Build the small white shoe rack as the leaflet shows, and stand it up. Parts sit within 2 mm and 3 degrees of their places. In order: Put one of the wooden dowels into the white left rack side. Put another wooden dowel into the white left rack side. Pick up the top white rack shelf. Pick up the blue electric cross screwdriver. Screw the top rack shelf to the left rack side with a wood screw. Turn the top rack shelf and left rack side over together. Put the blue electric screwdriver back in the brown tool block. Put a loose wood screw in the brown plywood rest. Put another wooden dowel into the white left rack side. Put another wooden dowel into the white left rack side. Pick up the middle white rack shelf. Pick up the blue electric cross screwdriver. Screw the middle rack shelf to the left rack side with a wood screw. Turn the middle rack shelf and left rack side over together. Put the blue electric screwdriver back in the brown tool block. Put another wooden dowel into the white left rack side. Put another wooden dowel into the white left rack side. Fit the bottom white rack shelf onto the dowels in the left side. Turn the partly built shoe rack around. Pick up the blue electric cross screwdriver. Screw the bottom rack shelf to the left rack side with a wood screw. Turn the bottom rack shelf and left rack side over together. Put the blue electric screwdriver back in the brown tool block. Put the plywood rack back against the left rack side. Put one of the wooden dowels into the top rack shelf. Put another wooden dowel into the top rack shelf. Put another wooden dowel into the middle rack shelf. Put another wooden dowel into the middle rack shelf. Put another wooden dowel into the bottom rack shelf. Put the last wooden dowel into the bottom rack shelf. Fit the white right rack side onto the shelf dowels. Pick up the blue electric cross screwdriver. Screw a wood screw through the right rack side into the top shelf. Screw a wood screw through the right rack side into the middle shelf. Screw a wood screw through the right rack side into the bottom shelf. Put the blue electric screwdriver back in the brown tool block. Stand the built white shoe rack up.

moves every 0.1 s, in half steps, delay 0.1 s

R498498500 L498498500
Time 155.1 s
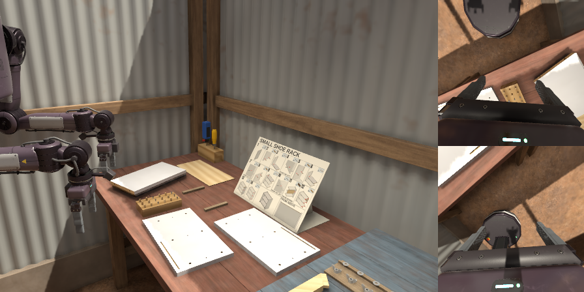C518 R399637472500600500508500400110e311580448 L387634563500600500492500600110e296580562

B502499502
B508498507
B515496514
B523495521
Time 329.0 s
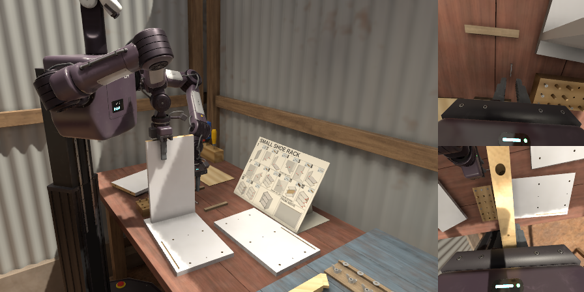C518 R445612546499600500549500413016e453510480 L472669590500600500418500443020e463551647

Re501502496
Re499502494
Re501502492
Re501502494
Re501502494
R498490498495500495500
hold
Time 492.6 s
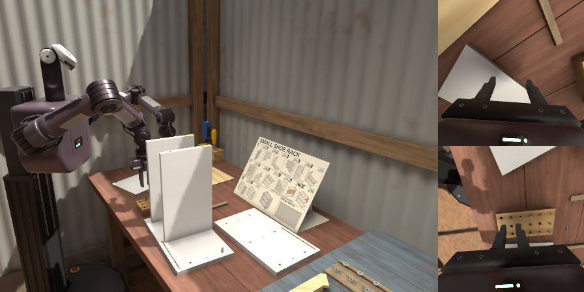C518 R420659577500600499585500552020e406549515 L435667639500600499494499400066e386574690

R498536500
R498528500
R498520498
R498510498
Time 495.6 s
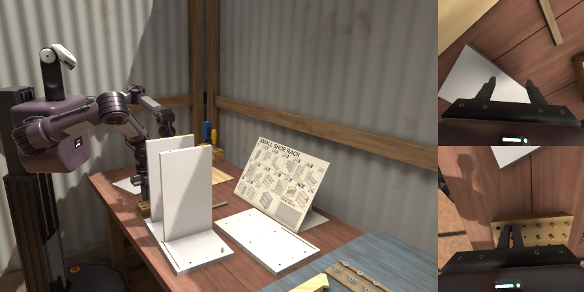C518 R419672576500600500585500553006e410558517 L435667639500600499494499400066e386574690

R498456498e489474491 L504472497500500498500
R490450499e485468492 L502468498e499482496
R476454499e487472492 L498470498e499474494
R456450500e486472488 L498468498
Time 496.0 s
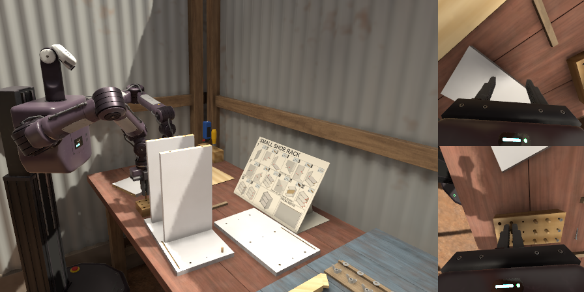C518 R418664576501600500585499553006e407551514 L436662639501600498494499400066e385571690

R435444499e483468482 L498468498
R421436499e477464483 L498470498e501480496
R413430498e475462483 L498470498e501474492
R411428500500500502500e474462485 L498482498e501482494
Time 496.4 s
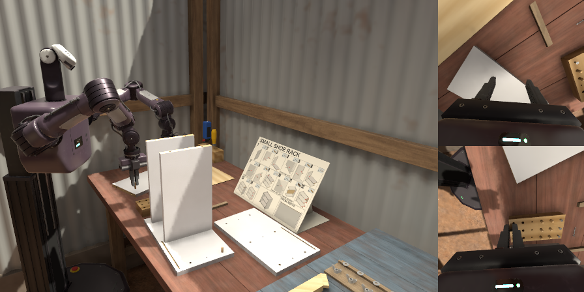C518 R404651577501600500585499553006e402543511 L436655639501600498494499400066e384566689

R417434499
R449460499
R482486499 L500498498
L500498498
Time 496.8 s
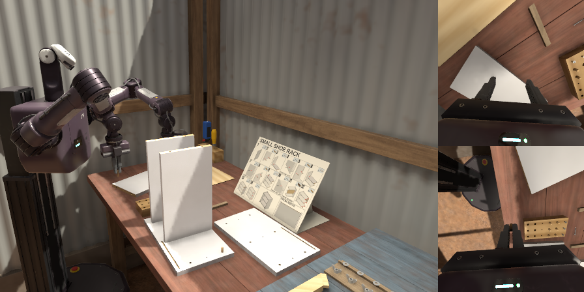C518 R390640576501600500585499553006e399538509 L436654639501600498494499400066e384565689

hold
hold
hold
hold
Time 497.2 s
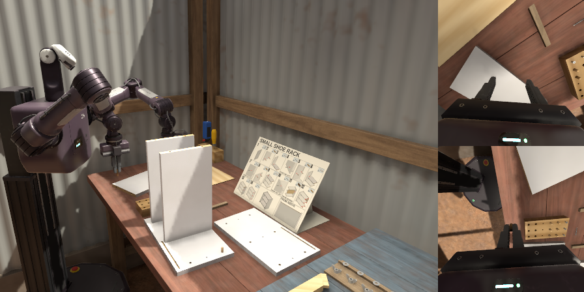C518 R390639577500600500585500553006e399538509 L436654639501600498494499400066e384565689

L500498500
hold
hold
hold
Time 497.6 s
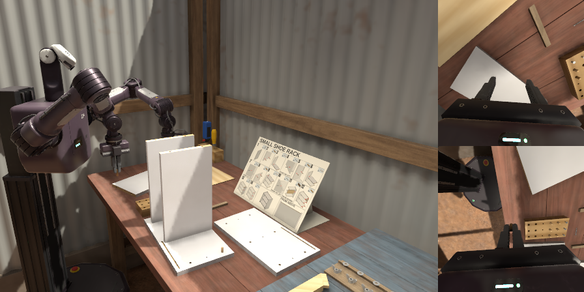C518 R390640577500600500585500553006e399539509 L436654639501600498494499400066e384565689

B502497495
B509489482
B517479464
B524470449
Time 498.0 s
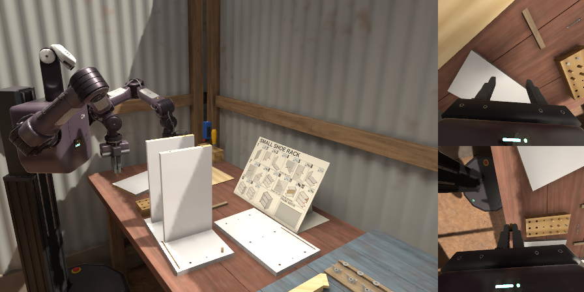C518 R393639570500600499588500548006e399539500 L443654630501600498488498401066e394565681

B528465441
B528465441
R494498503 L494498503 B524469449
B517478463
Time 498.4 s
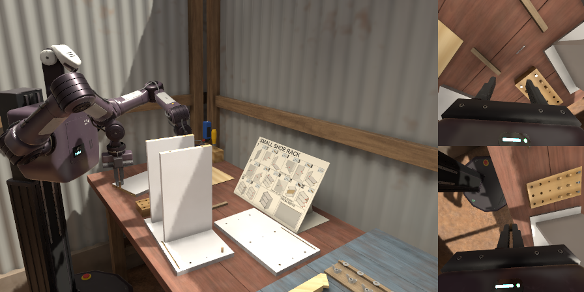C518 R403640540500600501595500532006e396539473 L463654591500600499471499404066e422565652

B508489481
hold
hold
hold
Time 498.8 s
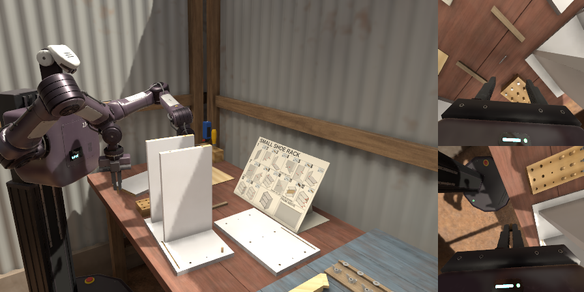C518 R403639536500600500596500529006e395538468 L464654585501600498468499405066e426565646

hold
hold
hold
hold
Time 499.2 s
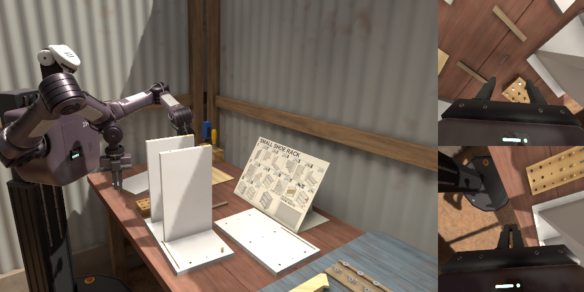C518 R404640535500600500596500529006e395539468 L465654584501600498468499405066e427565646

hold
hold
R515498460500506500500
R533498417500512500500
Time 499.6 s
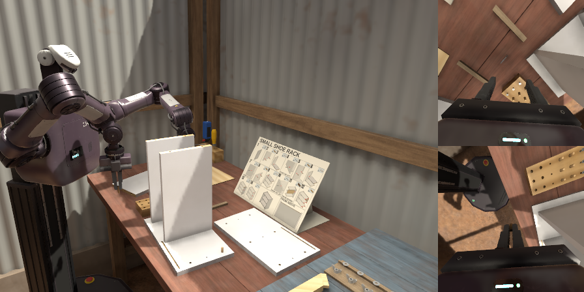C518 R404640535500600500596500529006e395539468 L464654585501600498468498405066e426565646

R541498389500516500500
R548498378498518498500e448510418
R551498376498518498500e444510429
R556498379498518500500e451514438
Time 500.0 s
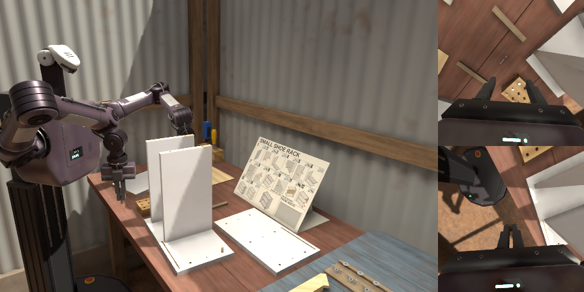C518 R416639507500600500599500515006e382541446 L464654584501600498468499405066e426566646

R570498391498518500500e470514462
R588498403498520498500e494510487
R607498427498520498500e524508513
R620498449498518498500e551508535
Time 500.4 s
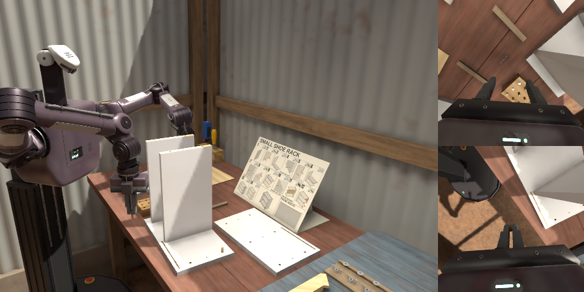C518 R435639486500600500600500500006e380544442 L464654584501600498468499405066e426566646

R629498466498518498500e566512553
R632500474500518498500e574518567
R628514478500518498500
R619532482500518498500
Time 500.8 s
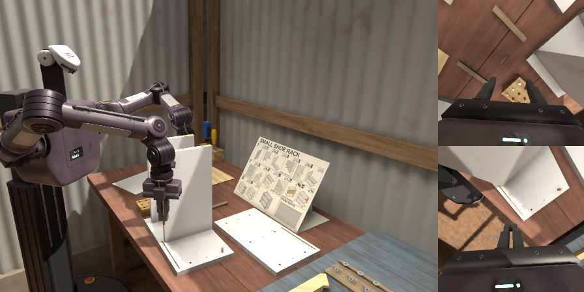C518 R463640479499600499599501487006e395548455 L465654584501600498468499405066e426565646

R587562488500518498500
R553584493499516496500e553580531
R524584499499512496500
R505570503500508498500
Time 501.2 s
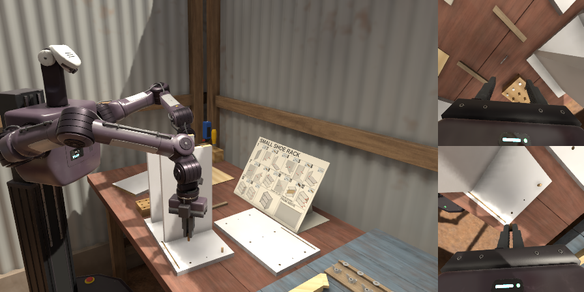C518 R476656476499600499597500475006e405563462 L465654584501600498468499405066e426565646

R499552504500506498500e514548502
R497538505e512542502
R496530501
R498524500
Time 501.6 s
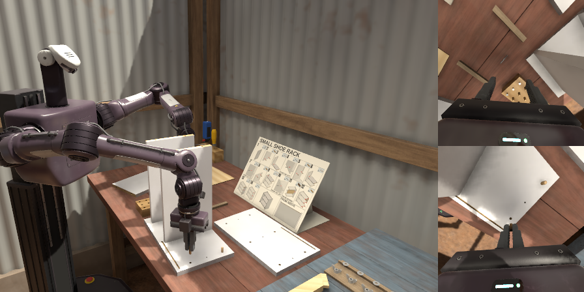C518 R476665477500600499596500472006e407569461 L464654584501600498468499405066e426565646

R498512500
R496504501
hold
hold
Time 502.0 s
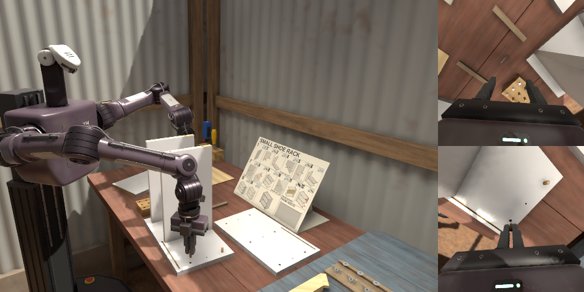C518 R476668477500600499596500472006e407571461 L464654584501600498468499405066e426565646

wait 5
R496508499
R496516501
R496520501
R498518498
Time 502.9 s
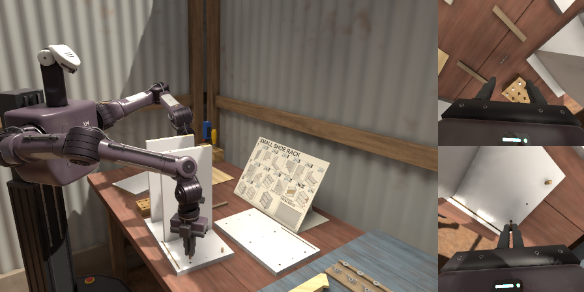C518 R476670477500600499596500472006e408573461 L464654584501600498468499405066e426565646

R496516499
R496514499
R496508499
hold
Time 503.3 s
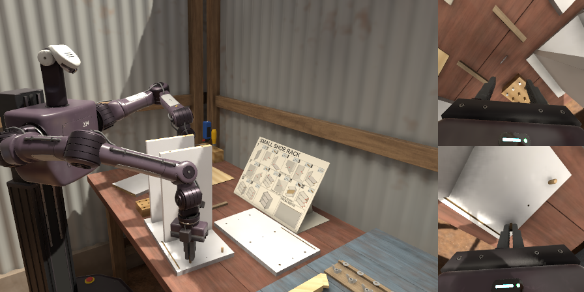C518 R476674477500600499596500472006e408575461 L465654584501600498468499405066e426565646

hold
R498508498
R498516498
R496520499
R496522499
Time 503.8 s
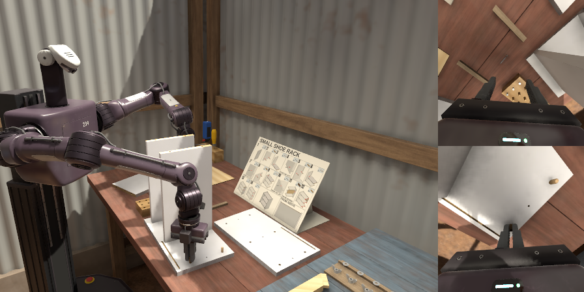C518 R476675477500600499596500472006e408575462 L464654585501600498468499405066e426565646

R496522499
hold
hold
R496506499
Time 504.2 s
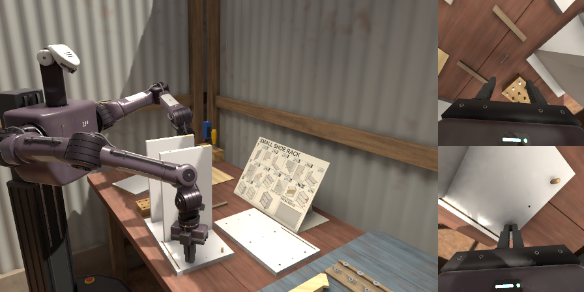C518 R476676477500600499596499472006e409576462 L464654585501600498468499405066e427565646

R496500499500500502514
R496498499
hold
hold
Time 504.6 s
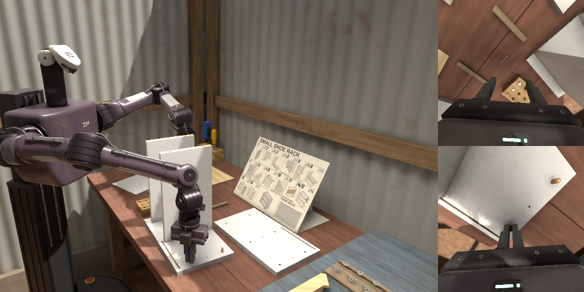C518 R476676477499600499596500472013e409576462 L465654584501600498468499405066e426565646

hold
R498498500
R498494500
R496472501
R492446499
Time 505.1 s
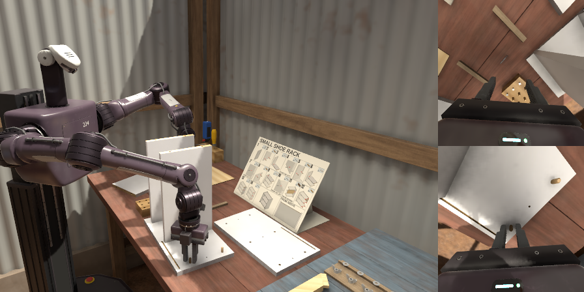C518 R476675477499600499596500472020e408575462 L465654584501600498468499405066e426565646

R471432506500500498500
R445428514
R426420518
R416414522
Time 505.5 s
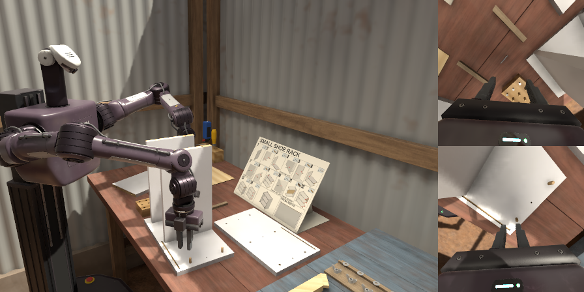C518 R469660479501600499596499472020e401564452 L464654584501600498468499405066e426565646

R412410524e449436467
R411410524e444428477
R409408525e442426486
R409410525e435422495
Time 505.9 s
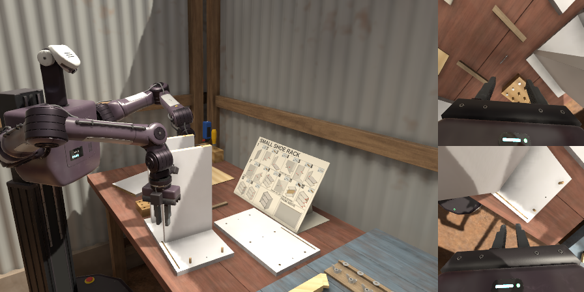C518 R450641485501600499596498472020e387549445 L464654584501600498468499405066e426565646

R411410524e431426499
R411410524e430436502
R411410524e422438507
R411410524e420446507
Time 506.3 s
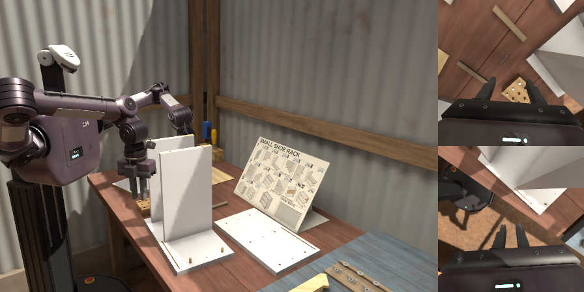C518 R431621490501600499596498472020e370534445 L464654584501600498468499405066e426565646

R411408524e426462502
R411408524e431474499
R411410524e434478503
R416416524e428472516
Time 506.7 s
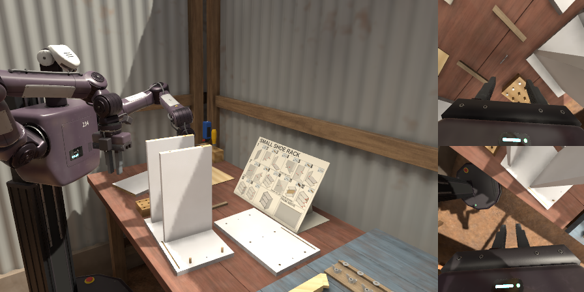C518 R414603495501600499596498472020e357528444 L464654584501600498468499405066e426565646

R448448515e448476517
R479482507
hold
hold
